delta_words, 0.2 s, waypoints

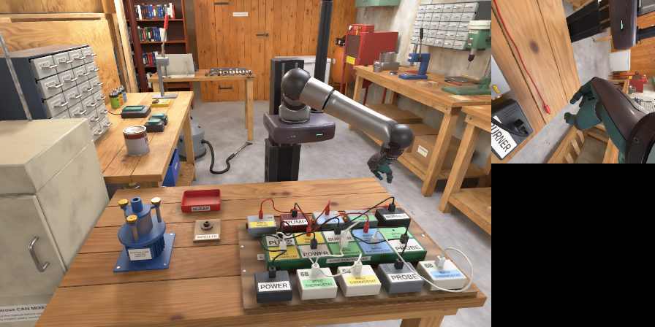R 499 533 920, 50 87 6, -42 18 89, 11, tips 15 28 124, 15 65 125, 7 43 74, -10 40 66, -21 39 59. Base. Camera 670, -1 45 89, 100 1 0

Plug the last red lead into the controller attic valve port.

R right 23 down 38 away 7 tipaway 10 cw 10 tipright 7 open 1t500500500i500500500m500500500r500500500l500500500 B500500500
